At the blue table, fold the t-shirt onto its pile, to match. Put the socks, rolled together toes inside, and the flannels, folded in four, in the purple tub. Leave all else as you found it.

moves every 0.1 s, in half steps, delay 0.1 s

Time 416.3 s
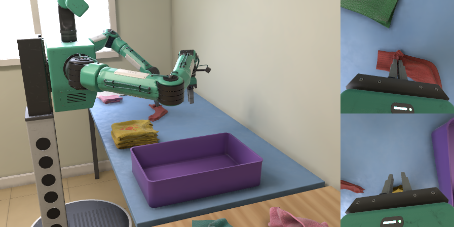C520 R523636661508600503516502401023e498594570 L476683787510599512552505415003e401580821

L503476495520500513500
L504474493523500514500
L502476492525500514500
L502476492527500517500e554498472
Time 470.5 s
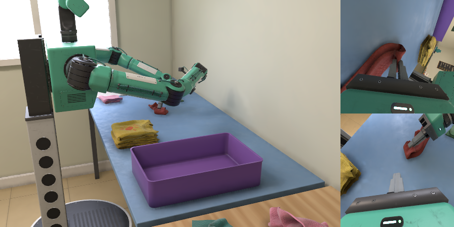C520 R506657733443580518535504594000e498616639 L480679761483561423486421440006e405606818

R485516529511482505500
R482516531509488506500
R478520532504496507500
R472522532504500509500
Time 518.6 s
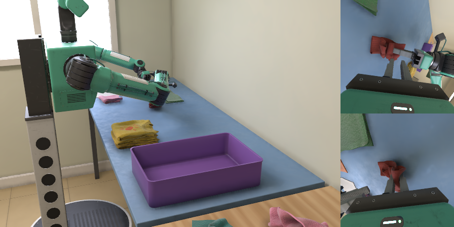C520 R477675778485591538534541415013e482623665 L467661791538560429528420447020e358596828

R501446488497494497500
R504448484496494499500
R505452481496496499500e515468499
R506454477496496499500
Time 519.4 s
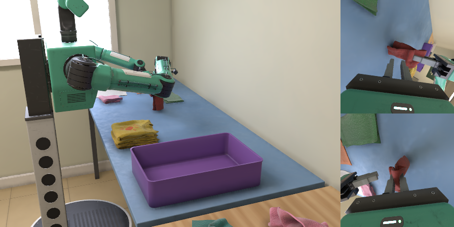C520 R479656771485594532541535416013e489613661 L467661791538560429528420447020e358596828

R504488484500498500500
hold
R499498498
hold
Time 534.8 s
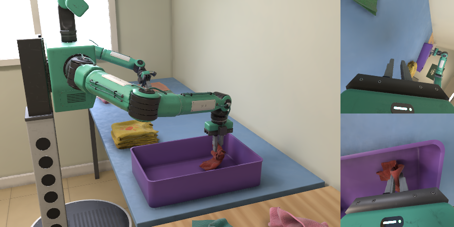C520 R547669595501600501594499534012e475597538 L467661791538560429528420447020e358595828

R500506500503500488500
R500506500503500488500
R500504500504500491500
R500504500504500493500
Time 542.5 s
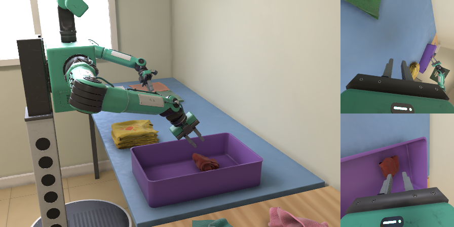C520 R526652587555582515580443521030e435580515 L469661794535566434530425441027e361595828

R499448504495512521504 L511498515513500505503
R497456505495514521500 L512500517515502506500
R496466509497518520504 L514498520517502506503
R496472516500524518500 L516498520517502506500
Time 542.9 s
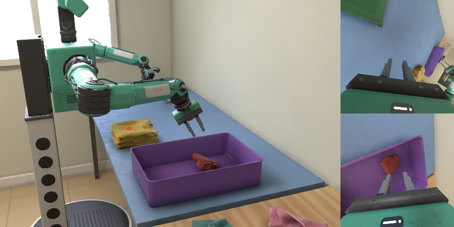C520 R526643589542590507589457513038e441584517 L472661797531575442533434433033e365594828

R496478524502528517504 L517498523517502506504
R497482536503530515500 L519500523519500509500
R497482547503530515504 L519500525520500509504
R497482557503532515500 L519500525521502507500
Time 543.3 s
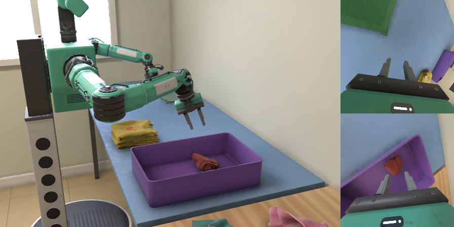C520 R526638596532595500595468492046e453592522 L476661803526584452536446424041e371593828

R495486565502532517504 L521500526521504507505
R493486572504532517500e581534558 L523502526521502507500
R494488577504532517504e579530564 L526504529521502505505
R492490578502534517500e578526570 L526506531521504505500
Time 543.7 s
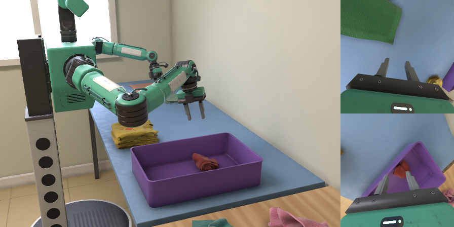C520 R525636612519598497593481467054e470599534 L482662809521592466536460416051e379592827

R492494578502534517503 L526510531521504507505
R492496576503534513500 L527510531521502505500
R491500572504534509504 L526514529521502505505
R489502571505534505500e544502556 L524516528521504507500
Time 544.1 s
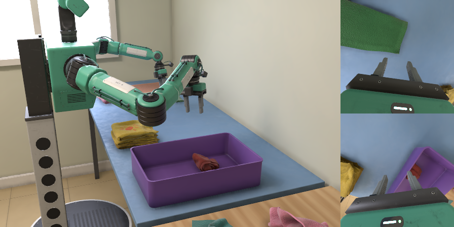C520 R524635628507600495582491444061e484604549 L488665816516597480536476410061e387591826

R489506571503534503503e541492553 L524516528521504507505e548494487
R491508570503534503500e539486553 L523516526519502505500
R489512571503534503500e535492552 L521518524519502505504
R490514569504532501500 L518520519518502504500
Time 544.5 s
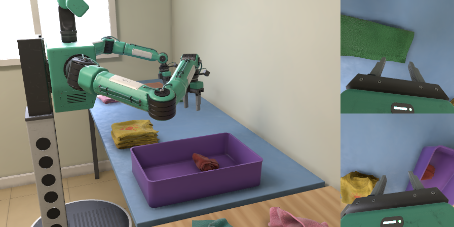C520 R522638644504600496565495424064e492602560 L493669822511599494534491406070e396591823

R490514568504528501505 L516518518516502504500
R489516563503528503500 L513522515511502505500
R489516561503526503500 L509524513507502506500
R490516557504522501500 L508526510
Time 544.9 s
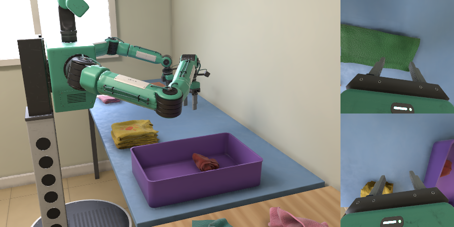C520 R520641659501600498548498412069e497605572 L497675826507600502533500405070e403592821

R491516553504522501503 L508526508500500502500
R491514547502520500500 L506526508
R493512539502516500500 L505524505500500502500
R494506523 L502514500
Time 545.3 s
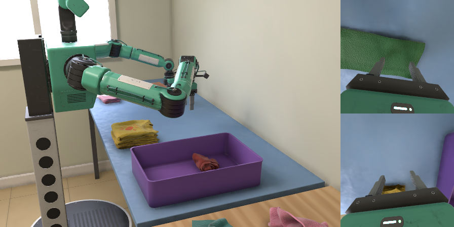C520 R519645670500600499534499406072e500609581 L499681828505600502533500405070e407596819

R497502505502502500500
hold
hold
hold
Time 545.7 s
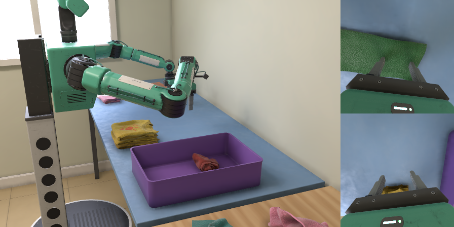C520 R519645671500600500533500406072e500609582 L499682828505600502533500405070e407596819

R498498500
L498498500
L498500500
R499498498 L499502498
L499502498
hold
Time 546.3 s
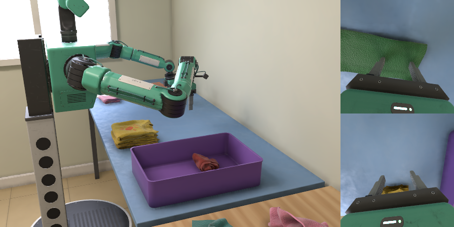C520 R519645671500600500533500406072e500609582 L499682828505600502533500405070e407597818

L499500498
L499502498
L500502498
L500502500
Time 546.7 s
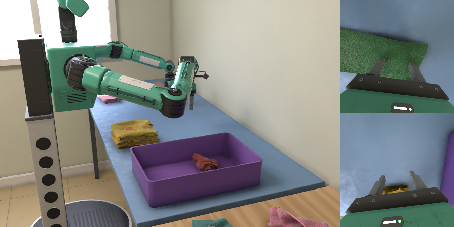C520 R519645671500600500533500406072e500609582 L499683828505600502533500405070e407597818

hold
L498500491
L497500479
L497500468
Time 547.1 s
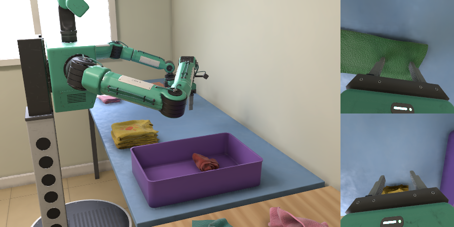C520 R519645671500600500533500406072e500609582 L499683827505600502533500405070e407597818

L499500463
L498500458
L497502454
L497502452
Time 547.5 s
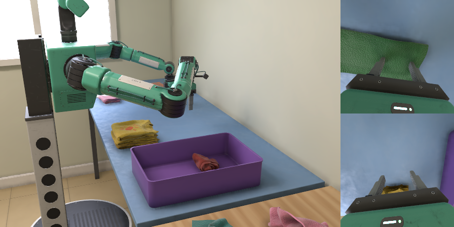C520 R519645671500600500533500406072e500609582 L499684819505600502533500405070e407597818

L496500448
L497500444
L498502440
L496502437
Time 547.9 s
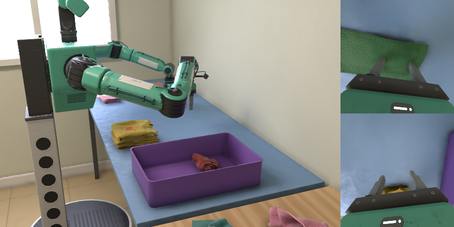C520 R519645671500600500533500406072e500609582 L499684808505600502533500405070e408597818

L497502436
L497502434
L498502432
L496502431
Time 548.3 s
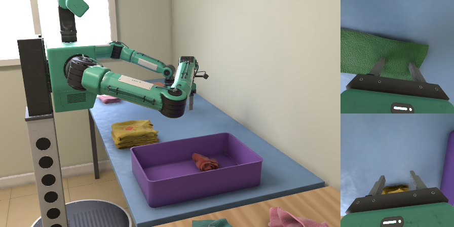C520 R519645671500600500533500406072e500609582 L498684794505600502533500405070e410598817

L496502431
L496502431
L496504431
L497504434
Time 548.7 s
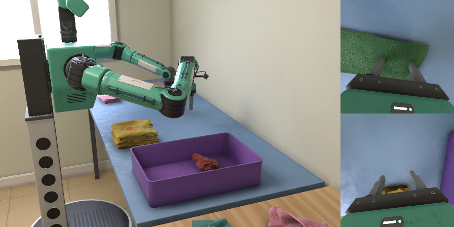C520 R519645670500600500533500406072e500609582 L498684780505600502533500406070e414599815

L497502434
L497502436
L497504436
L496504437
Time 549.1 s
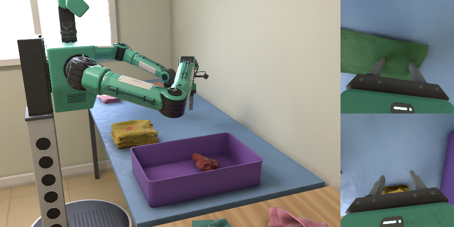C520 R519645670500600500533500406072e500609582 L498684766505600502533500405070e419600811

L496502441
L497502446
L496502448
L497502452
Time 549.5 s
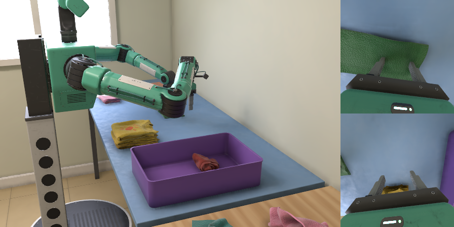C520 R519645670500600500533500406072e500609582 L497684754505600502533500405070e424602808

L498502456
L497502462
L496504466
L496504472
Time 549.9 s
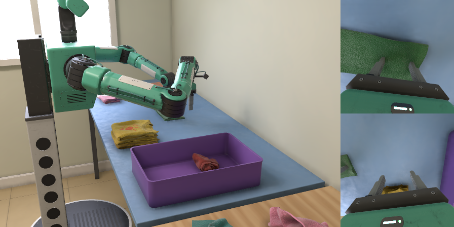C520 R519645670500600500533500406072e500609582 L497684746505600502533500405070e427603805

hold
hold
hold
L496496499
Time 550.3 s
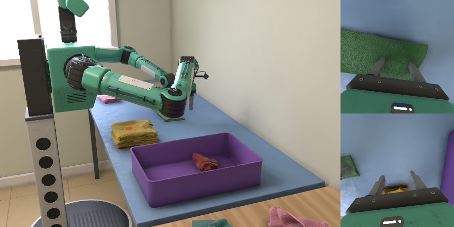C520 R519645670500600500533500406072e500609582 L497684744505600502533500405070e428603804

L496488499
R500500502 L498482500
L498478501
R497500503 L495476503
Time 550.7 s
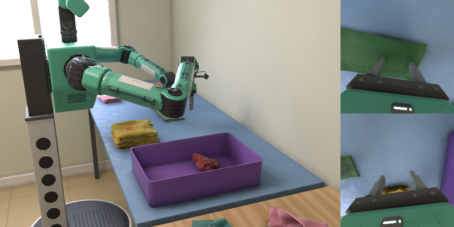C520 R519645671500600500533500406072e500609582 L497681744505600502533500405070e428602805

R497500503 L495476503
R497500505 L495476503
R497502505 L493478504
R496502507 L492478506
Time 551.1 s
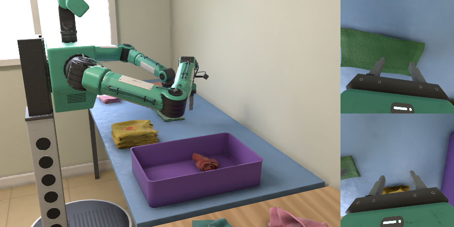C520 R519646672500600500533500406072e500610583 L496676745505600502533500405070e426600806

R496502507 L490478506
R496502509 L487478509e494484507
R495504513e505498515 L484480515500500502497
R491504519 L478480522
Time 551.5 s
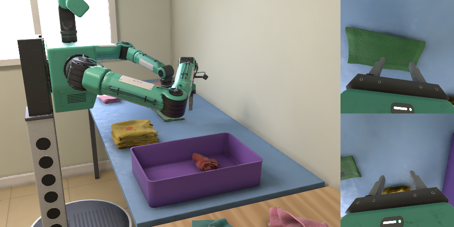C520 R518647674500600500533500406072e501610585 L494671747505600502533500405067e424596808

R491504522 L469480527
R489506528 L460478540500500502500
R488508534 L454478547500500502496
R484508539 L446478553500500502500
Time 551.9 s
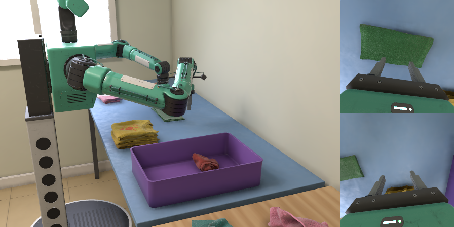C520 R516649680500600500533500406072e502611591 L486667755504600501532500405063e415594815

R483508543 L439478557
R483510547 L434480560500500502500e426486534
R482512549 L431482564499498504496e420484532
R484512552 L430484568e415486529
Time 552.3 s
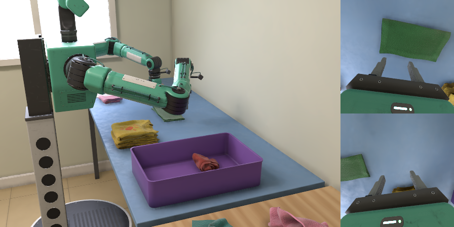C520 R513651691500600500533500406072e503612601 L472663769502600500533500406059e397591823

R482512551 L428486567500500502500
R482510551 L427488565
R481512553 L428490561499500504496
R482512551 L431494555
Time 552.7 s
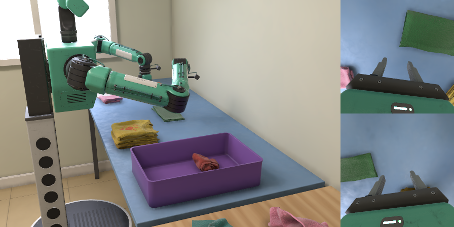C520 R509654703500600500533500406072e503614612 L457661783501600500533499406055e375589828

R482512549e498500553 L434496552501500502500
R482512551 L432498552
R481512555 L430500551
R480514557 L426500552
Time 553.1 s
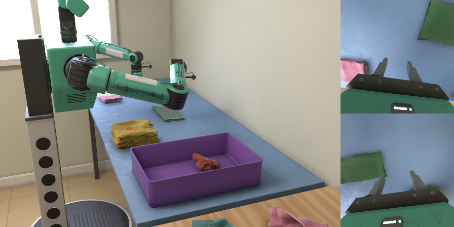C520 R506657715500600500533500406072e502615624 L442661795500600500533500406055e356589828

R480514559 L424500552
R478514558 L424502550
R478514556 L427502548
R480514557 L429502547
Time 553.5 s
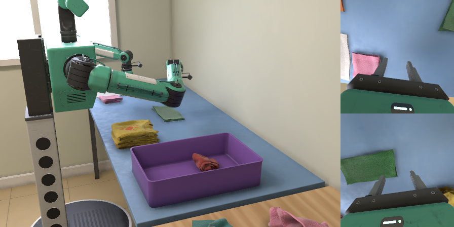C520 R501661728500600500533500406072e499617636 L426662807500600500533500406055e335588824

R481512555 L432502543
R481512553 L437504538
R482514549e481494553 L441504533e446500475
R485514544 L448504527
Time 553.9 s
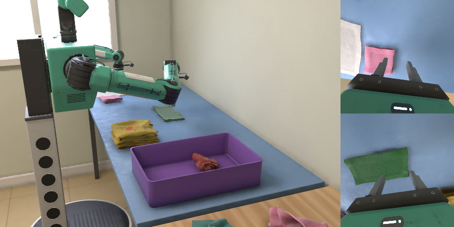C520 R498664740500600500533500406072e494617648 L412663816500600500533500406055e320586818

R486512540 L458502523
R487514536 L463504516
R488514532 L471504511
R489514528 L476506507
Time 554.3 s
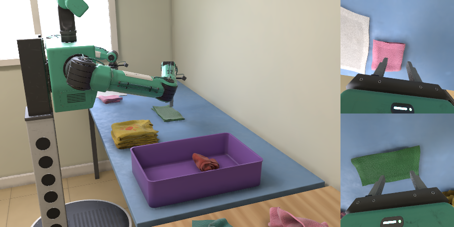C520 R495668749500600500533500406072e490617657 L404664821500600500533500406055e313586814

R490512524 L480508506
R491512520 L483508504
R493512519 L485508503
R494512515500502500500 L487510503
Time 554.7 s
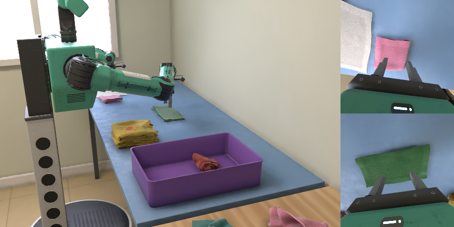C520 R493671755500600500533500406072e487618662 L400666822500600500533500406055e310585812

R492512515 L487510501
R493512513 L490510500
R495510511 L492510498
R496510509 L494508499
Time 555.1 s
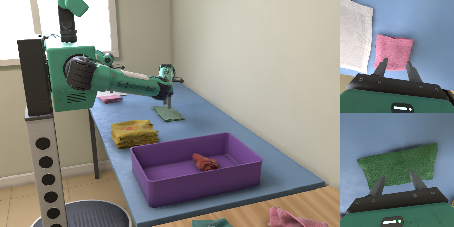C520 R492674758500600500532500405072e484618666 L398669823500600500533500406055e309585812

R496508507 L494506499
R497504503 L497504497
L499500498
hold
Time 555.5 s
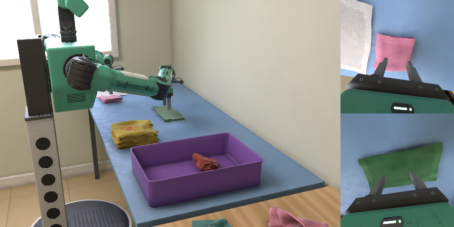C520 R492676759500600500532500405072e483619667 L397671823500600500533500406055e309585812

R499496498
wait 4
R499496496
hold
hold
hold
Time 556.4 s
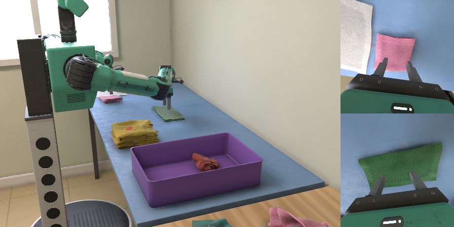C520 R492675759500600500532500405072e483619667 L397670823500600500533500406055e309585812

R499512498
R501526496
R501532496
R501528496
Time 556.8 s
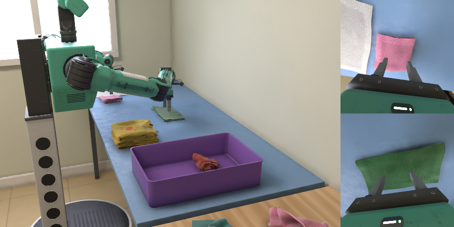C520 R492680759500600500532500405072e482621667 L397670823500600500533500406055e309585812

R499518496
hold
hold
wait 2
R499500498
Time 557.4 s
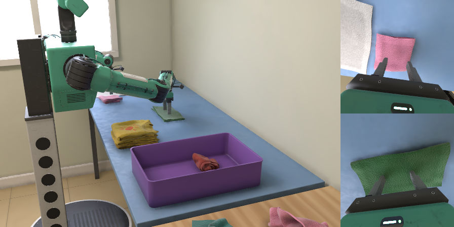C520 R492683759500600500532500405072e481622667 L397670823500600500533500406055e309585812

R499504498
R499506498
R499504498
R499504498
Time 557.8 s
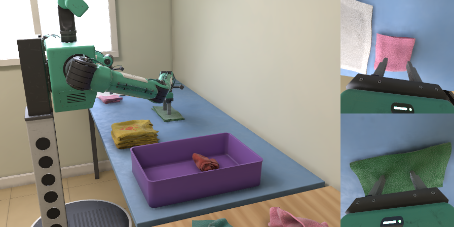C520 R492684759500600500532500405072e481622667 L397670823500600500533500406055e309585812

R499504498500500500490
R499504498500500500490
hold
hold
R499504496500500500491
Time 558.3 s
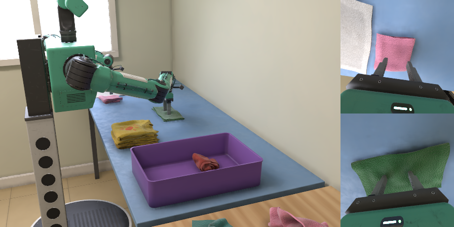C520 R492684759500600500532500405062e481623667 L397670823500600500533500406055e310585812

hold
R499504496500500500503
hold
R499504498500500500492
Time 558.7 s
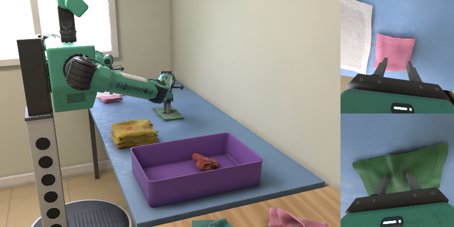C520 R492684759500600500532500405056e481623667 L397670823500600500533500406055e310585812

R499504498500500500490
R499504496500500500490
hold
R499504496500500500490
